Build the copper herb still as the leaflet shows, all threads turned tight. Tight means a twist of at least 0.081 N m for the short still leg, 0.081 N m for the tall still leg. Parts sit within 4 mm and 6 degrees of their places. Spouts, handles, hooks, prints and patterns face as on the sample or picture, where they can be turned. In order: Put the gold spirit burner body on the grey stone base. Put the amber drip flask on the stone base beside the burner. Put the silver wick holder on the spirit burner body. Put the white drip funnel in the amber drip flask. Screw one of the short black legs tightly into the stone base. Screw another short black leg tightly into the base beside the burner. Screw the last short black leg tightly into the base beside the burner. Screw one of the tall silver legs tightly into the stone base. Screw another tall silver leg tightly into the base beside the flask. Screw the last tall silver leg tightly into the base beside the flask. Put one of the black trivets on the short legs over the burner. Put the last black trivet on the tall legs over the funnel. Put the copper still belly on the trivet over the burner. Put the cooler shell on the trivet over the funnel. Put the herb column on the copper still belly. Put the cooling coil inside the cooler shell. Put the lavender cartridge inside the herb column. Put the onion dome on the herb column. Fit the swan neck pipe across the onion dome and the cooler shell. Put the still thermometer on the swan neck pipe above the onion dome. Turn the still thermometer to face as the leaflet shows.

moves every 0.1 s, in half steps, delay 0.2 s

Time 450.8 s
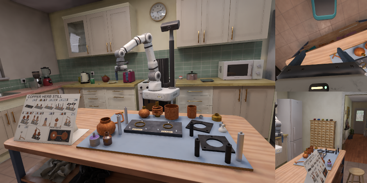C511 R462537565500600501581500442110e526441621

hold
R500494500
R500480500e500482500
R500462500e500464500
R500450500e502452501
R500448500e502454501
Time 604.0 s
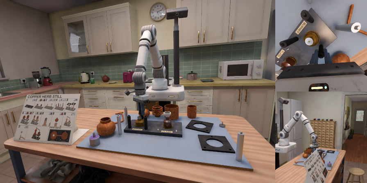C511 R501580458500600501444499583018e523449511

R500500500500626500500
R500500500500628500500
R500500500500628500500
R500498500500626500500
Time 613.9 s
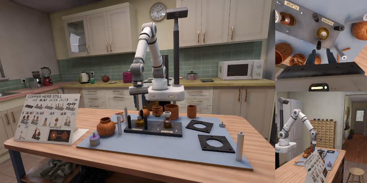C511 R498567458500600500404500473036e524443518

R477488505500388500500
R478488504500388500500
R477488505500388500500
R478488507500388500500
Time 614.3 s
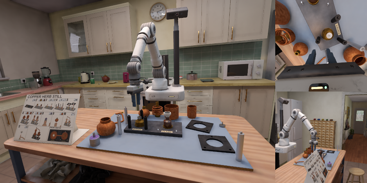C511 R494565459500600500443500418036e523443520

R478488507500388500500
R477488505500388500500
R477488505500388500500
R479488505500388500500
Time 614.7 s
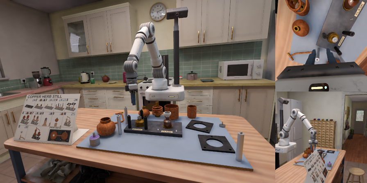C511 R489563461500600500528500404036e521442522

R478488507500388500500
R477488505500388500500
R477488505500388500500
R478488507499388502500
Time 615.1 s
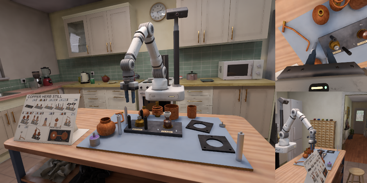C511 R484560462500600500588500452036e519442523

R478488507499388502500
R477488505500388500500
R478492504502390501500
R482506505500406500500
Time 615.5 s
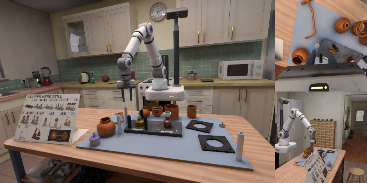C511 R480558463500600500596500530036e518441525

R487520505500428500500
R492530501500458500500
R496532499499482502500
R500522500
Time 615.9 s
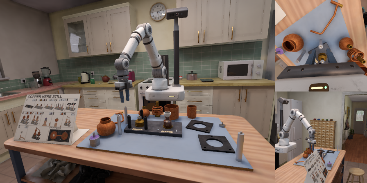C511 R476560464500600501562499579036e516442524

R502508501500500500500
hold
hold
hold
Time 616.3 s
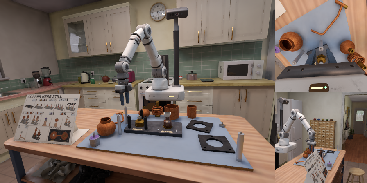C511 R476563464500600500558500581036e514444522

R499514502
R499530502
R500544500
R500548500
R502544501
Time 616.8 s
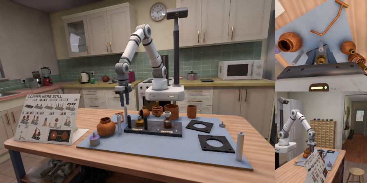C511 R476566464500600500559500581036e513445521

R500536500
R500524500
R500514500
hold
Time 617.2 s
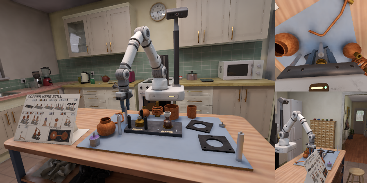C511 R476575464500600501559499581036e511449517

hold
hold
R500500500500500500476
hold
hold
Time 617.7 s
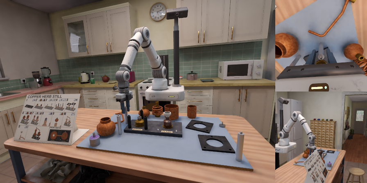C511 R476577464500600500559500581036e510450516

hold
hold
hold
hold
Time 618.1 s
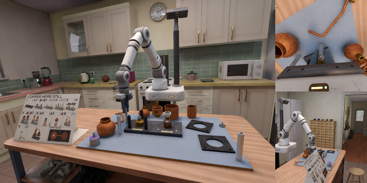C511 R476577464500600500559500581018e510450516

hold
R500478500500500500492
R501456498500498500500
R507430497500492500500
R513414492500486500500
R523410482500474500500
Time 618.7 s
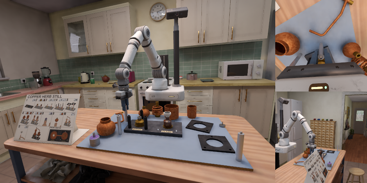C511 R476571463500600500558500582018e511448518

R534418473500462500500
R547434462500448500500
R557446454500436500500
R569462444500422500500
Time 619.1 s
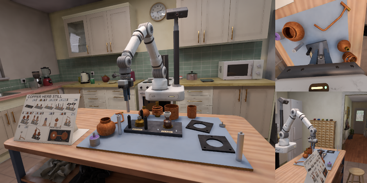C511 R482554459500600500539500592018e518442524

R579476436500410500500
R587490429500400500500
R592498425500396500500
R592504425501396498500
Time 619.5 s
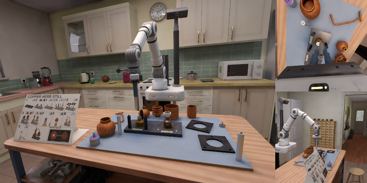C511 R496547447499600501482499598018e525441522

R587512429500402497500
R573530441500416497500
R558548453498432499500
R540566467498452499500
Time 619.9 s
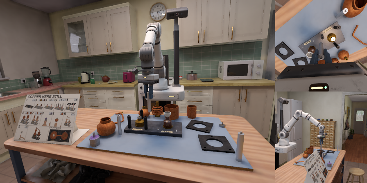C511 R514549432500600501422499562018e532445513

R527574480498470499500
R511564491500486500500
R504546498
R502526501
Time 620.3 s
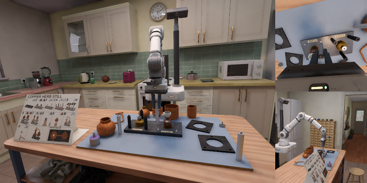C511 R522563426500600501406500535018e535453504

R500514500
hold
hold
hold
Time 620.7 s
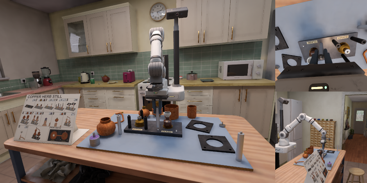C511 R522568426500600501406499535018e535456500

R500498503
hold
hold
hold
R500502500
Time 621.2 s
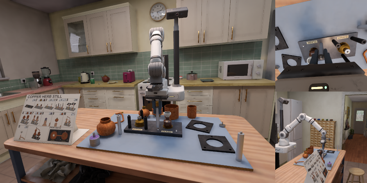C511 R522568426500600501406499535018e535456500

R500506500
R500510500
R500510500
R500510500
R499508502
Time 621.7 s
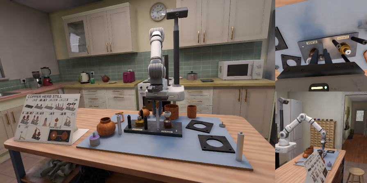C511 R522569426500600501406499535018e535456500

R499508502
R500506500
R500504500
hold
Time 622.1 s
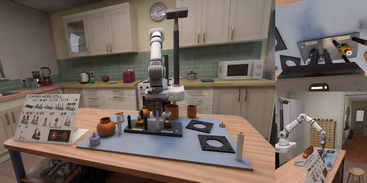C511 R522571426500600501406499535018e535457499

hold
R500502500500546500500
R500502500500594500500
R500502500499618502500
R500502500499620502500
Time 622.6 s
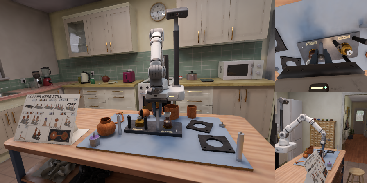C511 R522571426500600501410499544018e535457499

R499502502500620500500
R499502502500620500500
R499502502502620501500
R499502502502620501500
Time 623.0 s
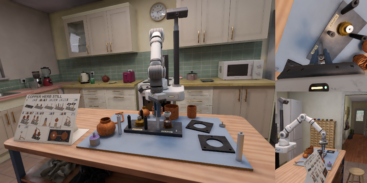C511 R522571426500600500473500596018e535457499

R499502502502620501500
R499502502502620501500
R499502502502622501500
R500502503502622501500
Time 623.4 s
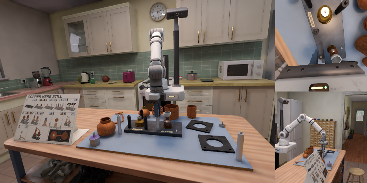C511 R522571426500600500554500584018e535457499

R500502503502620501500
R500502503502620501500
R500502503502620501500
R500502503501620498500
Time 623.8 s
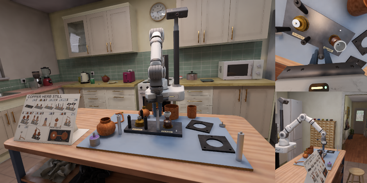C511 R522571426500600500599500515018e535457499

R500500503501620498500
R500500503501620498500
R500500503500620500500
R502500501501620498500
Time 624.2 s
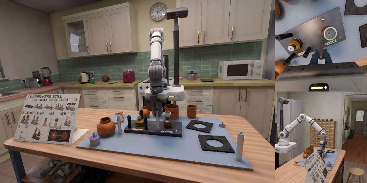C511 R522572426500600500577500436018e535457499

R502500501501622498500
R502500501500620500500
R502500501500620500500
R502500501500620500500
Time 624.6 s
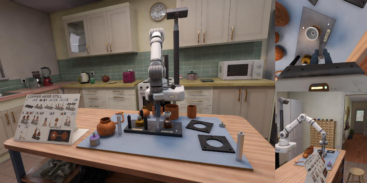C511 R522572426499600500503500400018e535457499

R502500501500620500500
R502500501500618500500
R500500500500618500500
R500500500500612500500
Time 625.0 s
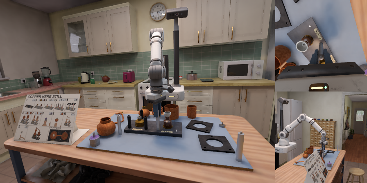C511 R522572426499600500427500432018e535457499

R500500500500574500500
R500500500500530500500
hold
hold
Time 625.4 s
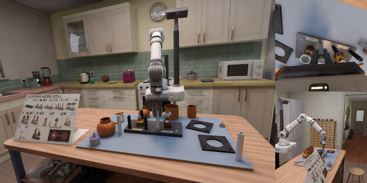C511 R522572426500600501400500497018e535457499

R500500500500490500510
R500500500500474500507
R500500500500436500500
R500500500500398500500
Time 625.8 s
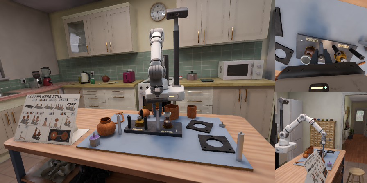C511 R522572426500600501400500497018e535457499

R502500501500378500500
R500500503500374500500
R500500500500372500500
R498498499500372500500
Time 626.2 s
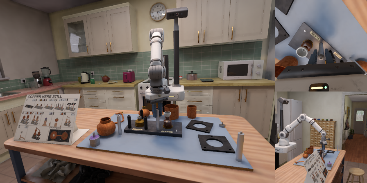C511 R522572426499600501420500440025e535457499

R500498500501374498500
R500498500501374498500
R500500500500372500500
R500500500500372500500
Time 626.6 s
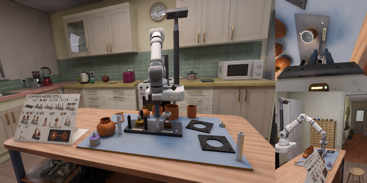C511 R522572426499600501498501400025e535457499

R500500503500374500500
R500500500500374500500
R500500500500374500500
R500500500500372500500
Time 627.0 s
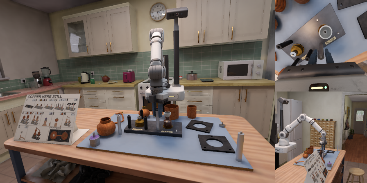C511 R522572426499600501577501436025e535457499

R500500500500372500500
R500498500500374500500
R500498500500374500500
R500500500500374500500
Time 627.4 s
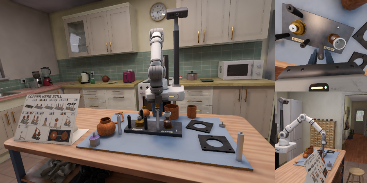C511 R522572426500600500598500521025e535457499

R499500502500374500500
R500500500500372500500
R502498501500372500500
R502500501500374500500
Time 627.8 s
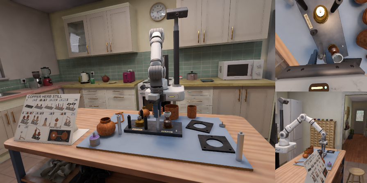C511 R522572426500600500545500589025e535457499

R500500500500374500500
R500500500500374500500
R500498500500372500500
R499498502500380500500
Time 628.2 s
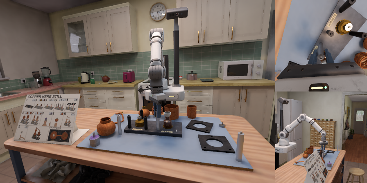C511 R522572426500600501458499591025e535457499

R500500500500422500500
R500500500
hold
hold
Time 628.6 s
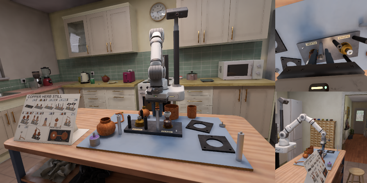C511 R522572426499600501407499536025e535457499

R499500502500510500485
R500500500500526500500
R500500500500564500500
R500500500500602500500
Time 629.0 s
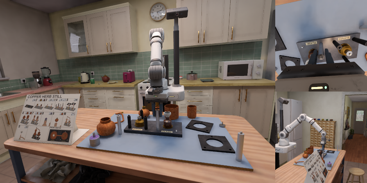C511 R522572426499600501407499536025e535457499

R500500500500622500500
R500498500500626500500
R500498500500628500500
R499498502500628500500
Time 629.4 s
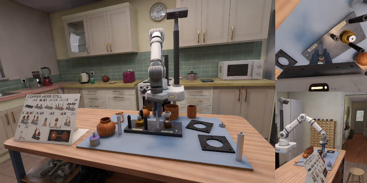C511 R522572426500600501445499583018e535458499

R499498502500626500500
R499498502500626500500
R499498502500626500500
R499498502502628501500
